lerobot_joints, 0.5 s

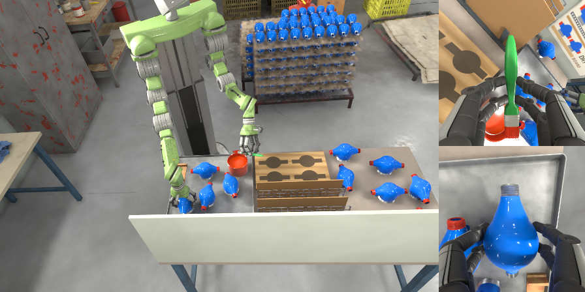R joints 14 28 33 27 147 106 -105, 616 -327 66, 0 0 -100, -52 -85 0, 69, tips 19 -43 146, 18 42 146, -18 42 146, -18 -44 146. L joints -5 -24 79 51 42 -84 135, 614 78 207, 54 -33 -77, 13 -88 46, 12, tips 18 12 146, 18 -16 146, -18 -11 145, -18 11 145. Torso joints 722. Base. Camera 1538 -410 1396, -65 23 -73, 45 88 -12
{"right_j1.pos": 13.6, "right_j2.pos": 27.7, "right_j3.pos": 33.3, "right_j4.pos": 26.6, "right_j5.pos": 146.8, "right_j6.pos": 105.5, "right_j7.pos": -105.4, "right_grip.pos": 55, "right_thumb_x.pos": 19.0, "right_thumb_y.pos": -43.4, "right_thumb_z.pos": 146.3, "right_index_x.pos": 18.4, "right_index_y.pos": 41.6, "right_index_z.pos": 146.5, "right_middle_x.pos": -18.4, "right_middle_y.pos": 41.5, "right_middle_z.pos": 146.3, "right_ring_x.pos": -18.4, "right_ring_y.pos": -43.5, "right_ring_z.pos": 146.2, "left_j1.pos": -5.2, "left_j2.pos": -23.6, "left_j3.pos": 79.4, "left_j4.pos": 51.0, "left_j5.pos": 41.5, "left_j6.pos": -84.1, "left_j7.pos": 134.6, "left_grip.pos": 10, "left_thumb_x.pos": 18.4, "left_thumb_y.pos": 12.4, "left_thumb_z.pos": 145.7, "left_index_x.pos": 18.4, "left_index_y.pos": -15.7, "left_index_z.pos": 146.1, "left_middle_x.pos": -18.4, "left_middle_y.pos": -11.2, "left_middle_z.pos": 145.4, "left_ring_x.pos": -18.4, "left_ring_y.pos": 10.6, "left_ring_z.pos": 145.4, "t1.pos": 721.8, "forward.pos": 0.0, "left.pos": 0.0, "turn_left.pos": 0.0}

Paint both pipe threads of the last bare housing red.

{"right_j1.pos": 8.8, "right_j2.pos": 5.1, "right_j3.pos": 58.5, "right_j4.pos": 36.8, "right_j5.pos": 139.9, "right_j6.pos": 121.6, "right_j7.pos": -122.1, "right_grip.pos": 43, "right_thumb_x.pos": 18.5, "right_thumb_y.pos": -9.1, "right_thumb_z.pos": 137.6, "right_index_x.pos": 18.4, "right_index_y.pos": -11.3, "right_index_z.pos": 125.5, "right_middle_x.pos": -18.4, "right_middle_y.pos": -11.3, "right_middle_z.pos": 125.7, "right_ring_x.pos": -18.4, "right_ring_y.pos": 11.2, "right_ring_z.pos": 126.1, "left_j1.pos": -12.3, "left_j2.pos": -36.8, "left_j3.pos": 75.7, "left_j4.pos": 67.4, "left_j5.pos": 27.1, "left_j6.pos": -67.3, "left_j7.pos": 121.1, "left_grip.pos": 0, "left_thumb_x.pos": 18.4, "left_thumb_y.pos": -20.1, "left_thumb_z.pos": 125.2, "left_index_x.pos": 18.4, "left_index_y.pos": 29.4, "left_index_z.pos": 115.1, "left_middle_x.pos": -18.4, "left_middle_y.pos": 31.8, "left_middle_z.pos": 113.4, "left_ring_x.pos": -18.4, "left_ring_y.pos": -31.9, "left_ring_z.pos": 113.6, "t1.pos": 722.1, "forward.pos": -0.2, "left.pos": -0.1, "turn_left.pos": 0.0}
